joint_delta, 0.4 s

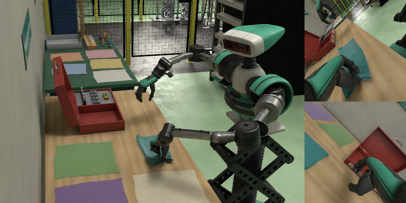R joints 87 84 -77 125 -116 58 -141, 494 -282 148, 9 0 -100, 98 16 9, 40, tips 15 19 124, 24 74 126, 6 74 125, -10 40 66, -22 39 59. L joints 85 45 -90 86 113 -58 -61, 514 105 16, 0 0 -100, 2 100 0, 10, tips 15 -33 125, 24 -58 126, 6 -57 126, -10 -41 66, -21 -39 60. Torso joints 228. Base. Camera 978 1469 951, -26 -87 -41, -96 28 2

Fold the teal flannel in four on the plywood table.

R500499500499500501500501t500500500i500500500m500500500r500500500l500500499 L498499499497500500497490t500489499i500509499m500509499r500500500l500500499 B500500500
